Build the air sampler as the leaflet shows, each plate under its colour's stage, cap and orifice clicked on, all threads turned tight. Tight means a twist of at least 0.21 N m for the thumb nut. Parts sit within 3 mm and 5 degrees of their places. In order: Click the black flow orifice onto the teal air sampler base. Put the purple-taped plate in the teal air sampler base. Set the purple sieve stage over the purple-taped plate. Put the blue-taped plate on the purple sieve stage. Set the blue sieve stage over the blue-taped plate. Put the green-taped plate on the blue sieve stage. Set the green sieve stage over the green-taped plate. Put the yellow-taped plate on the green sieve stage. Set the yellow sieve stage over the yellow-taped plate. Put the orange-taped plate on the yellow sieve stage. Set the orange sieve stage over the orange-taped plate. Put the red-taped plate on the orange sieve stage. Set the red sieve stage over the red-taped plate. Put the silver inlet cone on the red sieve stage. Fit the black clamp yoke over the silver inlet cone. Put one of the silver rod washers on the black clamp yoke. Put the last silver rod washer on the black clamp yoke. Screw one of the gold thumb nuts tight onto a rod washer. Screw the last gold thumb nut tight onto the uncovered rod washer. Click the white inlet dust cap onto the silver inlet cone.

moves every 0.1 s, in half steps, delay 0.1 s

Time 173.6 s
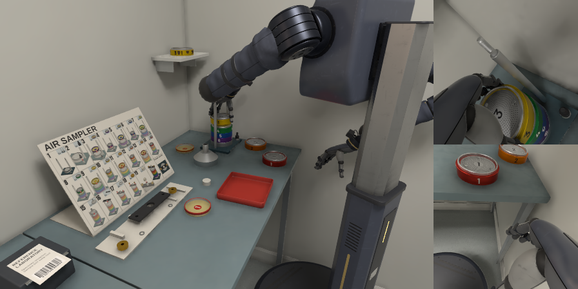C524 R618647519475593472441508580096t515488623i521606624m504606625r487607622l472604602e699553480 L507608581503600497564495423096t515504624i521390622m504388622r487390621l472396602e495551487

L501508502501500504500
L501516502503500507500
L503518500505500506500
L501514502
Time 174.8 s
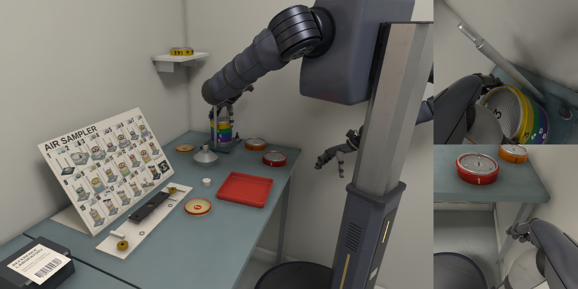C524 R618647519475593472441508580096t515488623i521606624m504606625r487607622l472604602e699553480 L507613582499600499564500423096t515508624i521387620m504384620r487387619l472393600e497554487

Lt501523488i500484488m500486489r501491493l499489491
Li500489492m500490492r500491493l499490491
Lt498511493i500497499m500498499r500495496
L500496500t499503497i500504503m500503503
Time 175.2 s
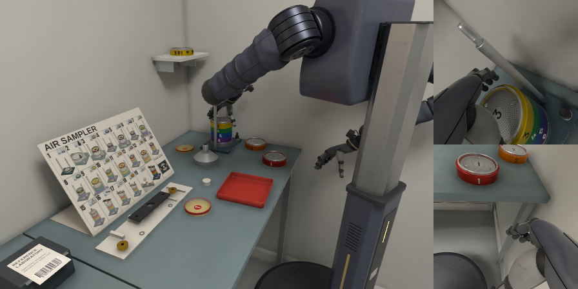C524 R618647519475593472441508580096t515488623i521606624m504606625r487607622l472604602e699553480 L507613582499600500564500423096t516530614i521372609m504371609r487376611l471381590e497554487

L500476500i500504503m500504504
L493454503e484478505
L467444513500496500500e480466511
L441446522500492500500
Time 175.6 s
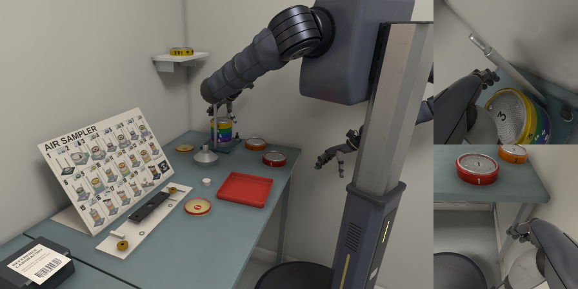C524 R618647519475593472441508580096t515488623i521606624m504606625r487607622l472604602e699553480 L506607583499600500564501423096t515531612i521376612m504375613r487375610l471380589e495550488

L416466529499490498500
L403490529499488498500
L397506516500486500500
L398516495501484502500
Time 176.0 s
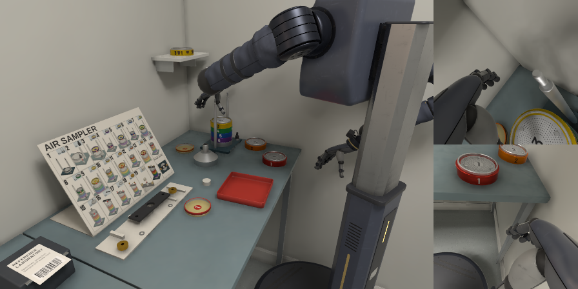C524 R618647519475593472441508580096t515488623i521606624m504606625r487607622l472604602e699553480 L487601589500600499571499429096t515531612i521376612m504375614r487375610l471380589e494544491

L408530469503486500500
L422544445503488500500e470516460
L432550429500486500500e466518442
L444550424500486500500e470522440
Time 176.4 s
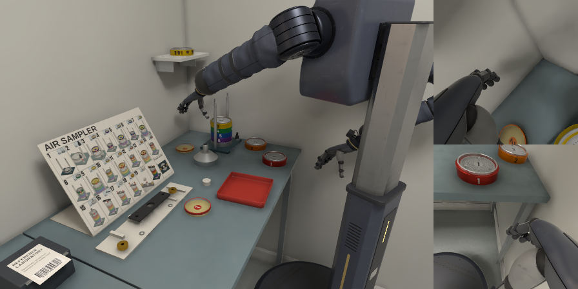C524 R618647519475593472441508580096t515488623i521606624m504606625r487607622l472604602e699553480 L468608581500600500578500437096t515531612i521376612m504375614r487375610l471380589e489547484

L457560434500490500500e481526448
L470572450500494500500e497528464
L485566471e510524487
L494550489e514516502
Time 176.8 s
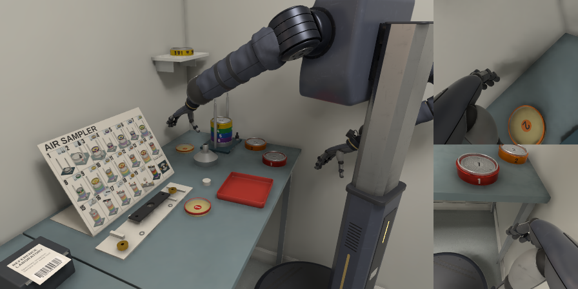C524 R618647519475593472441508580096t515488623i521606624m504606625r487607622l472604602e699553480 L459622568500600500582500442096t515531612i521376612m504375614r487375610l471380589e487552476

L500526500
L502510499
hold
hold
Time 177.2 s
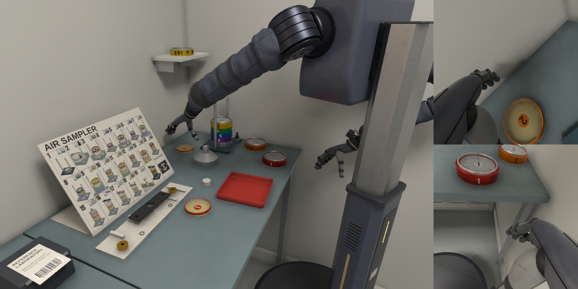C524 R618647519475593472441508580096t515488623i521606624m504606625r487607622l472604602e699553480 L459627568500600500582500442096t515531612i521376612m504375614r487375610l471380589e489553477

hold
Lt500498502i500502503m500501501r500502501
Lt501493506i501508507m501506504r500524507l501508507
Lt500487509i502514510m502512508r500565497l503540517
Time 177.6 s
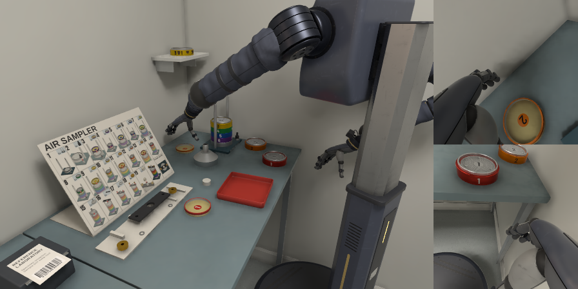C524 R618647519475593472441508580096t515488623i521606624m504606625r487607622l472604602e699553480 L459627567500600500582500442096t515528614i521379615m504377615r487382613l471381591e489553477

Lt501485508i502515509m502515510r502576471l507572500
Lt502488505m502512507r503555454l507569466
Lt500493503m501507504l504538457
hold
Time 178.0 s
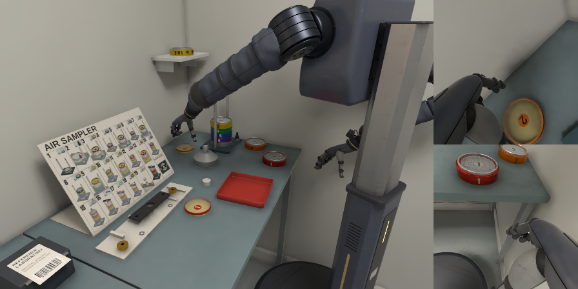C524 R618647519475593472441508580096t515488623i521606624m504606625r487607622l472604602e699553480 L459627567500600500582500442096t516513623i523393624m506392625r490459574l478461570e489553477

Lr500501493l501500490
L500504500t500498500i500501500m500501500r500500495l501500496
L500520500i500502501m500502500
L500536500t500499500
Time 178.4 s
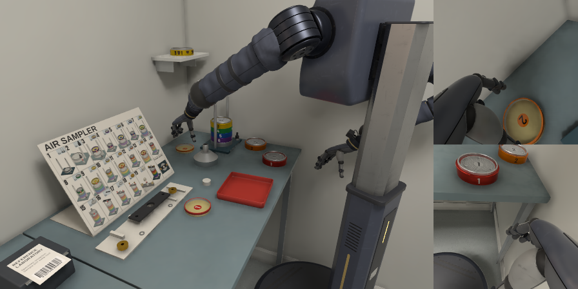C524 R618647519475593472441508580096t515488623i521606624m504606625r487607622l472604602e699553480 L459629567500600500582500442096t515512623i523395624m506394625r490460567l479461560e490554477

L498542501501498502500
L497538500
L500534500
L500530500
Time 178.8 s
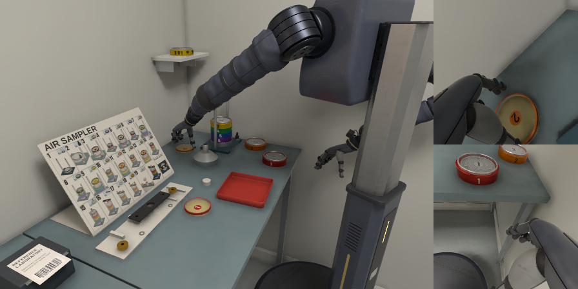C524 R618647519475593472441508580096t515488623i521606624m504606625r487607622l472604602e699553480 L459637568500600500582500443096t515511623i523396625m506395625r490460567l479461560e494557481

L500518500
hold
hold
Lt500493502i500505501m500504500
Li500506501m500505500
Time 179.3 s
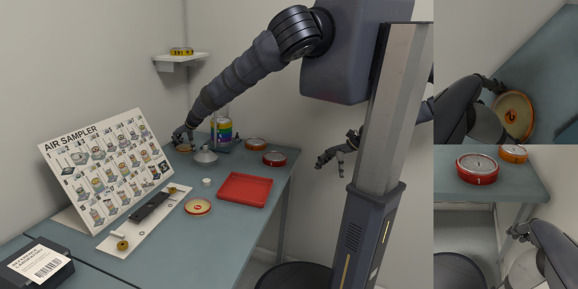C524 R618647519475593472441508580096t515488623i521606624m504606625r487607622l472604602e699553480 L459640568499600500582501443096t515510623i523397625m506396625r490460567l479461560e496557482

Lt500494501i501505500m500505500
Li501504500m500505500
Li500504500m500505500
Lt500500501i500505500m500505500
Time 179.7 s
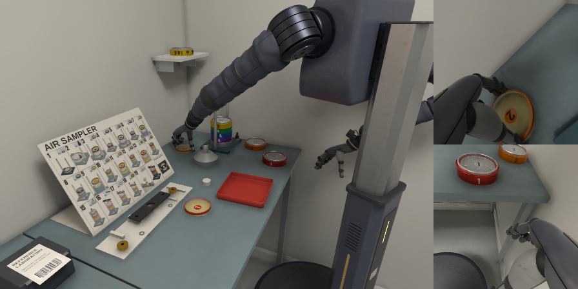C524 R618647519475593472441508580096t515488623i521606624m504606625r487607622l472604602e699553480 L459639568499600500582501443087t515505625i524403626m506403625r490460567l479461560e496557482

Lt500504499i500499500m500505500
Lm500505500
Lt500501500i500501500m500501500
Lt500494501i500505500m500501500r500499498l500500499
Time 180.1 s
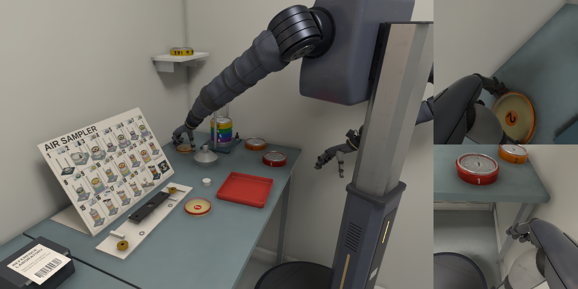C524 R618647519475593472441508580096t515488623i521606624m504606625r487607622l472604602e699553480 L459639568499600500582501443088t515509624i524403626m506407625r490460567l479461560e496557482

Lt500488503i499507501m500504500r500500497l500500497
Lt500486503i499507501m500506500r500500497
Lt500488502m500507500r500500497l501500497
Li500506500r500500497
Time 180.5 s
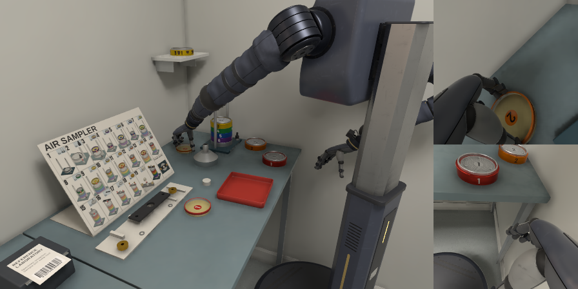C524 R618647519475593472441508580096t515488623i521606624m504606625r487607622l472604602e699553480 L459639568499600500582500443083t515505625i524407626m506407625r490460563l479461557e496557482

Lr500500497l501499498
Lr500500497l500500498
Lr500500497l500500498
L502496499
L502474499r500499498l500499498
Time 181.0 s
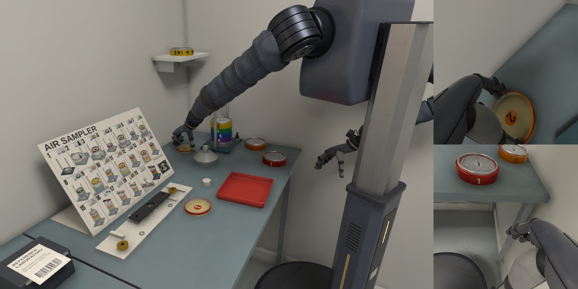C524 R618647519475593472441508580096t515488623i521606624m504606625r487607622l472604602e699553480 L459639568499600500582500443083t515505625i524408626m506407625r490460559l479460554e496557482

L500448500
L500420503e457474473
L503404507r500499498l500499499e458466480
L517406530499504498500e479464506
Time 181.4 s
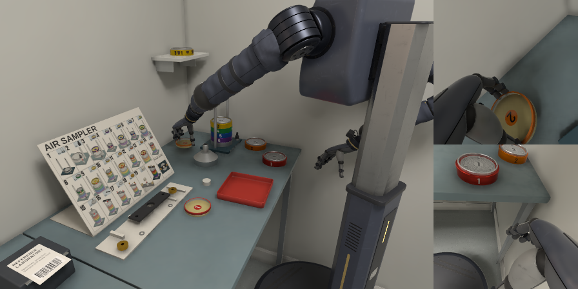C524 R618647519475593472441508580096t515488623i521606624m504606625r487607622l472604602e699553480 L459626568499600500582501443083t515505625i524408626m506407625r490459558l478459552e488552476

L534420558499506498500e504468537
L551442580500508500500r499498499e527474563
L559456583500510500500e539476571
L563446565500508500500e530474553
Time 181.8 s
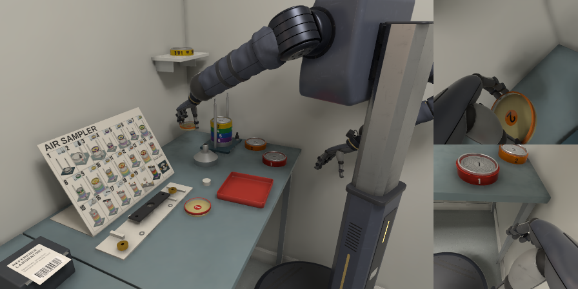C524 R618647519475593472441508580096t515488623i521606624m504606625r487607622l472604602e699553480 L467611581500600500579500439083t515505625i524408626m506407625r490458556l478458551e492546488

L562428542500506500500e511474530
L563414521500508500500e494474512
L563408506500508500500e486476501
L566410496500508500500e482474497
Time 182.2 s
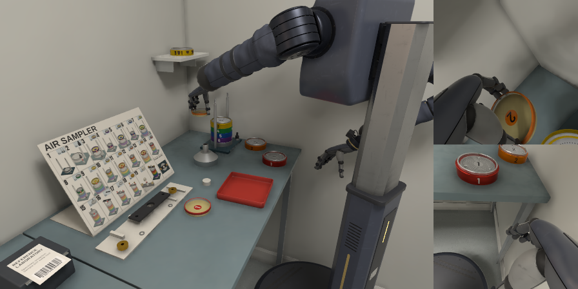C524 R618647519475593472441508580096t515488623i521606624m504606625r487607622l472604602e699553480 L481595589499600500576500435083t515505625i524408626m506407625r490457556l478458551e492541492

L570414488500506500500
L574420477500506500500
L573436470499506498500
L556496471499506498500
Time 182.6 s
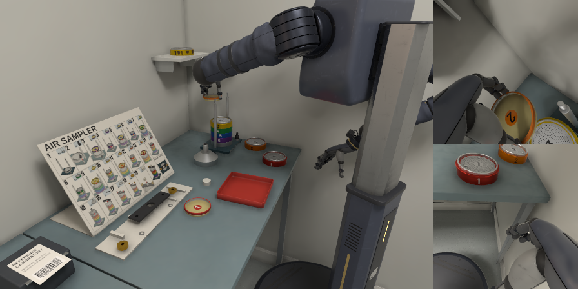C524 R618647519475593472441508580096t515488623i521606624m504606625r487607622l472604602e699553480 L497577585499600501572501431082t515505625i524408626m506407625r490457556l478458551e489537491

L535562480
L514602489
L503602497e516540487
L500584500e512528493
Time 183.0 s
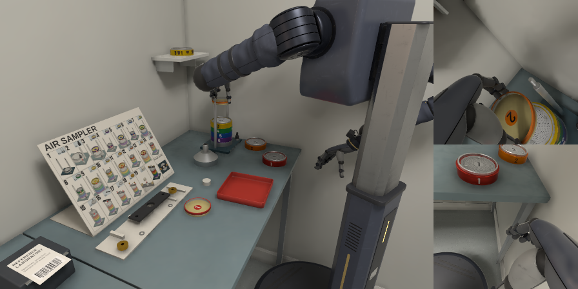C524 R618647519475593472441508580096t515488623i521606624m504606625r487607622l472604602e699553480 L503590581500600500571500429082t515505625i524408626m506407625r490457556l478458551e492546488

L502558499
L502528499
L500508500
hold
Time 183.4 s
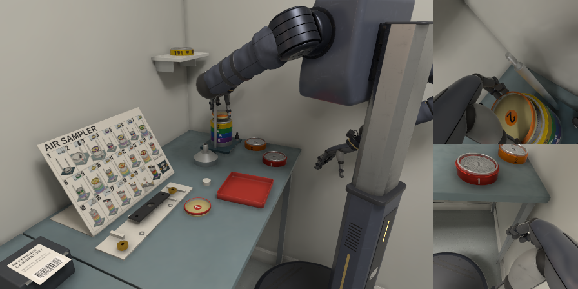C524 R618647519475593472441508580096t515488623i521606624m504606625r487607622l472604602e699553480 L503600582500600500571500429082t515505625i524408626m506407625r490457556l478458551e493548487

hold
L500510500498500501500t500490502
L502518499497500503500t500492502i499504501m500505500
L503520500t500493502
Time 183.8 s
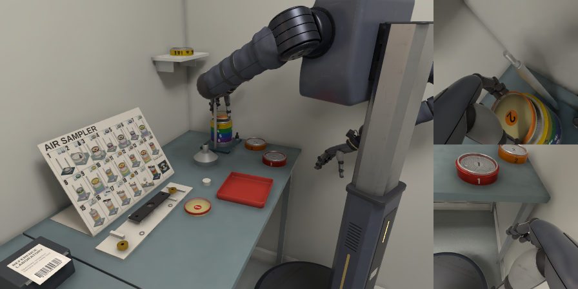C524 R618647519475593472441508580096t515488623i521606624m504606625r487607622l472604602e699553480 L503603581499600499571500429083t515506625i524408626m506407625r490457556l478458551e494549488

L501514502t500493501i499503500m500504500
L500512500i500503500
L500510500t500495501i500502500m500503500
L498506501t500499500i500501500m500501500
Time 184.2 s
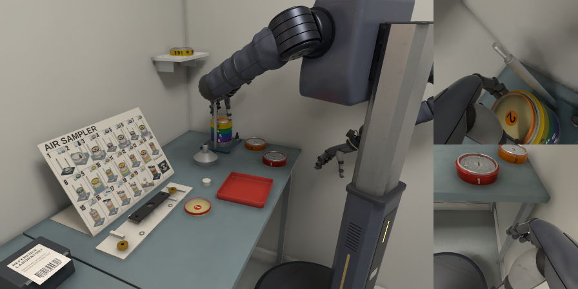C524 R618647519475593472441508580096t515488623i521606624m504606625r487607622l472604602e699553480 L503605582499600499571500429083t515506625i524407626m506407625r490457556l478458551e495550488

Lt500501500i500499500m500499500
Lt500502500i500498501m500498500
Lt500502499i500496500m500496500
Li500496500m500495500
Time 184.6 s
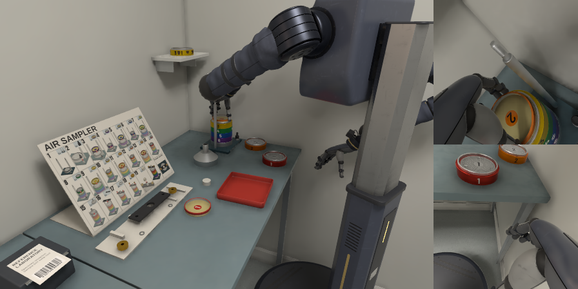C524 R618647519475593472441508580096t515488623i521606624m504606625r487607622l472604602e699553480 L503606582499600499571500429088t515508624i524405626m506405625r490457556l478458551e495550488

Lt500503499i500491499m500489500r500502504l501502502
Li500492499r500501504l501502503
Lt500503500i500494499r500502507l501502506
hold
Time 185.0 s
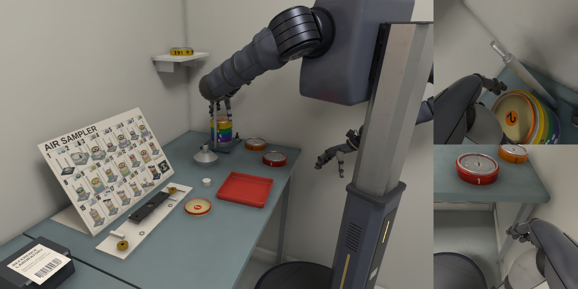C524 R618647519475593472441508580096t515488623i521606624m504606625r487607622l472604602e699553480 L503606582499600499571500429096t515511623i524395625m506394626r490459561l479461555e495550488

Lr500501505
L500496500r500500502l500500502
L500476500r500500502l500500502
L500448500
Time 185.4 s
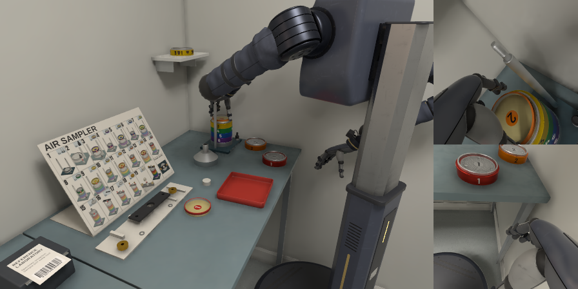C524 R618647519475593472441508580096t515488623i521606624m504606625r487607622l472604602e699553480 L503604582499600499571500429096t515512623i524396625m506394626r490460565l479461559e495550488

L503420500
L509402498e480458511
L527398496499504498500e485454517
L549404494499506498500
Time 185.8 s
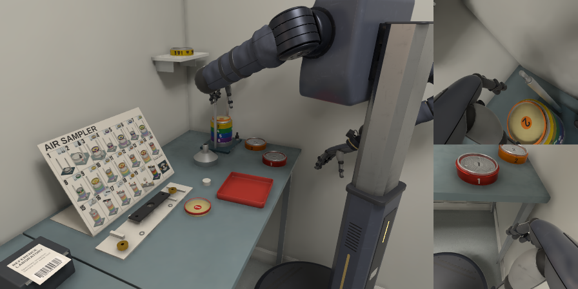C524 R618647519475593472441508580096t515488623i521606624m504606625r487607622l472604602e699553480 L506584581499600499570500429096t515512623i524396625m506394626r490460566l478461559e491542490

L571420492499508498500
L582444491497510497500
L579500490497508497500
L572556491499506498500
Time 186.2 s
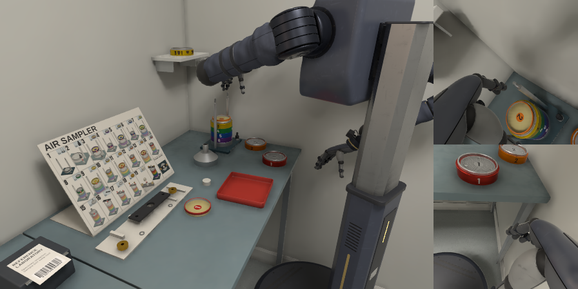C524 R618647519475593472441508580096t515488623i521606624m504606625r487607622l472604602e699553480 L522574579500600498566498425096t515512623i524396625m506394626r490460566l478461559e494540494

L561590492499508498500e528542500
L553600493499508498500e527542496
L548602492499506498500e532544495
L549602494499504498500e536546494
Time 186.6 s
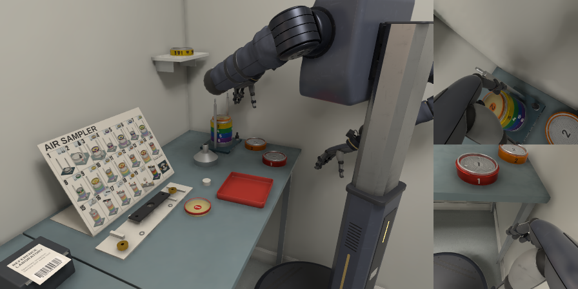C524 R618647519475593472441508580096t515488623i521606624m504606625r487607622l472604602e699553480 L534594577501600497562497421096t515512623i524396625m506394626r490460566l478461559e501549494

L547600495500504497500e537544496
L549600494500506497500e539542494
L546598494500506500500e542538495
L543592493500506500500e543534496
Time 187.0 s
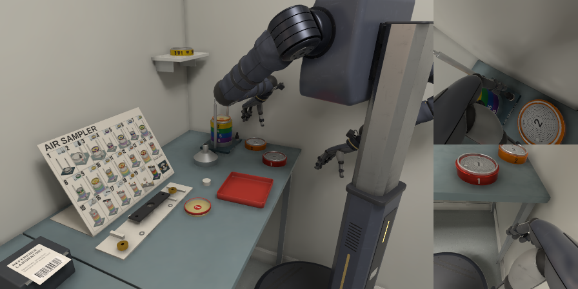C524 R618647519475593472441508580096t515488623i521606624m504606625r487607622l472604602e699553480 L545616576502600496559496419096t515512623i524396625m506394626r490460566l478461559e510558493

L535572495e536526497
L523550497
L512524498
L503508497
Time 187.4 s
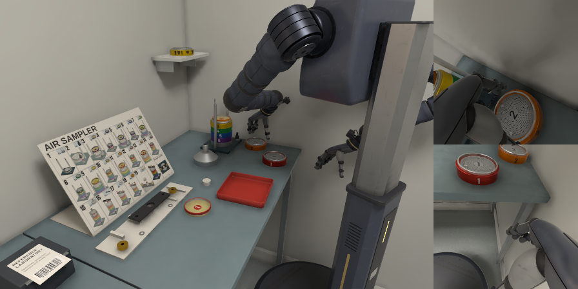C524 R618647519475593472441508580096t515488623i521606624m504606625r487607622l472604602e699553480 L550628575502600496557496418096t515512623i524396625m506394626r490460566l478461559e516562493

hold
hold
Lt500501500i500497499m500499500
Lt500507497i499490495m500495497r500500504l501500501
Lt500515492i498482489m499487492r499491529l501500515
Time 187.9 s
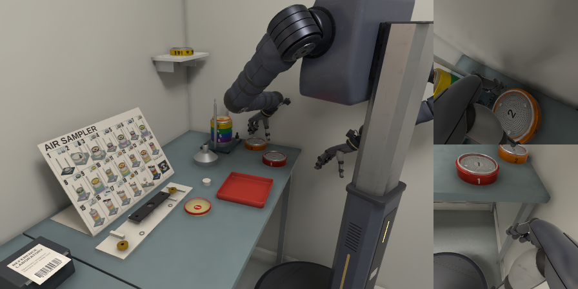C524 R618647519475593472441508580096t515488623i521606624m504606625r487607622l472604602e699553480 L550628575502600496557496418096t515514622i524393624m506393625r490460567l479461560e516562492

Lt499519487i498480486m498482488r495454548l497480540
Lt501517486i498483487m498482487r495425537l492438538
L500500500500502500500t500510491i499490491m499488490r499426510l489417508
Ll493439488
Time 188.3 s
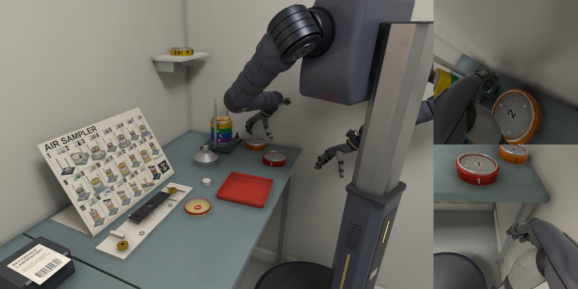C524 R618647519475593472441508580096t515488623i521606624m504606625r487607622l472604602e699553480 L550628575502600496557496418096t515535608i521371609m504372610r485392614l471404604e516562492

Lr502481492l499475483
Lr501490495l501491490
L500510500t500496504i500506505m500505504r500499502l502499499
L500528500500500497500
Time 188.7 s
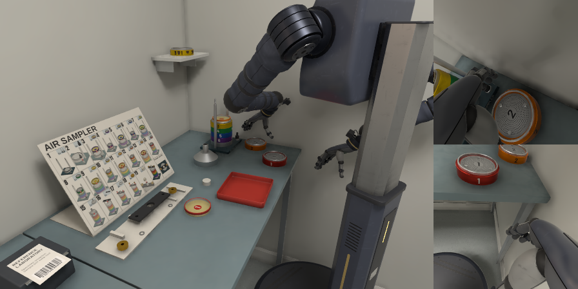C524 R618647519475593472441508580096t515488623i521606624m504606625r487607622l472604602e699553480 L550629575502600496557496418096t515535608i521371608m504371609r488371606l470376585e516563492

L500540500t500495504m500504504
L500540500t500494504i500503502m500501501
L500536500t500499501i500501500m500501501
L499532498t500495503i500504502m500502501
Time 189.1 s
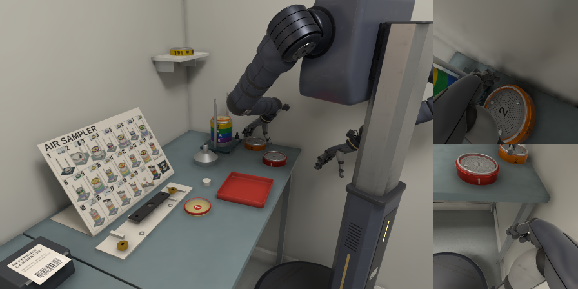C524 R618647519475593472441508580096t515488623i521606624m504606625r487607622l472604602e699553480 L550637576503600496556495418096t515529613i521377613m504375613r488375610l471379588e520565492

L499524498t500487507i500508504m500505502
L500512500t500502499i500498499m500500501
hold
Lm500498499
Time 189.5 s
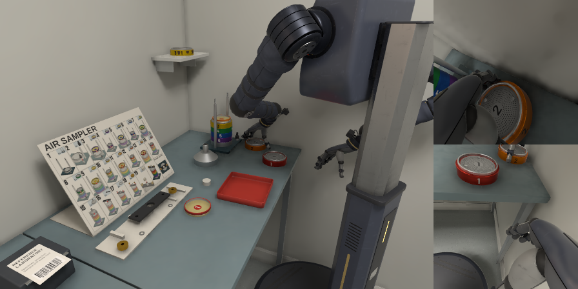C524 R618647519475593472441508580096t515488623i521606624m504606625r487607622l472604602e699553480 L550640575503600496557495418096t515528614i521378613m504376614r488375610l471379588e521566491

Lt500498501i500503503m500505504r500506504l501504505
hold
Li500505504m500505504r500506504l501505505
Lt500497502i500506504m500503502r500505503l500505505
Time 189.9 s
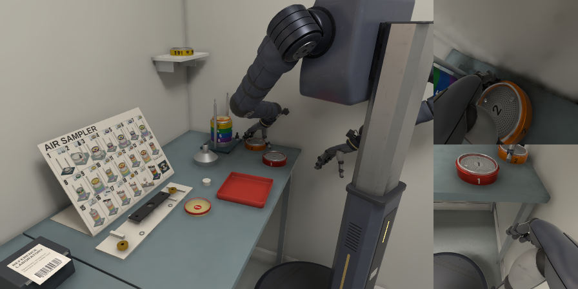C524 R618647519475593472441508580096t515488623i521606624m504606625r487607622l472604602e699553480 L550640575503600496557495418096t515526615i521380616m504380618r488381614l472385594e521566491

Li500506504m500500499r500504503l500505504
Li500506504m500499499r500504503l500505504
Lt500497502i500500499r500504503l500504503
Lt500496502i500499499r500505503l500504503
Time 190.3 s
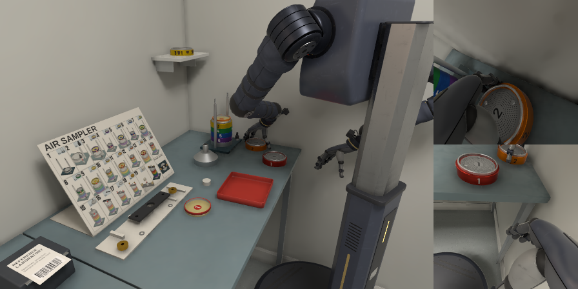C524 R618647519475593472441508580096t515488623i521606624m504606625r487607622l472604602e699553480 L550640575503600496557495418096t515523617i521386619m504381617r488386618l472391599e521566491

Lt500496502r500505503l500506504
Lt500496502r500505503l500506504
Lt500497502r500500499
Lt500497502r500498499l500503502
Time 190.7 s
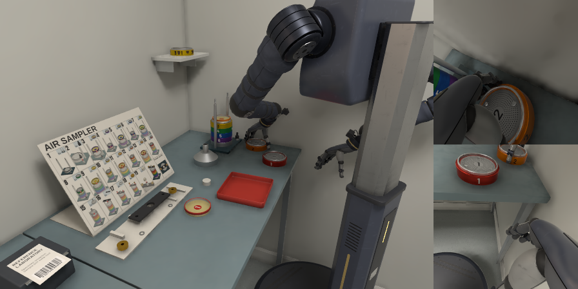C524 R618647519475593472441508580096t515488623i521606624m504606625r487607622l472604602e699553480 L550640575503600496557495418096t515519619i521384618m504380617r488390620l472397603e521566491

Lt500496502l500503502
Lt500496503l500504502
Lt500496502
Lt500496502l500499499
